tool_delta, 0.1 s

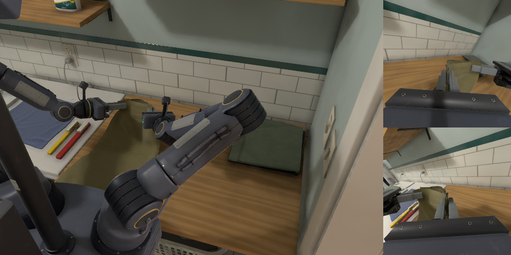R -156 737 986, -35 27 90, 93 21 30, 7. L -273 736 1024, 81 27 52, 57 -21 -79, 6. Base. Camera 927, 0 64 77, 100 1 0

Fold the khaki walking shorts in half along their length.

R503495494501503498497 L502506494499502503501 B500500500
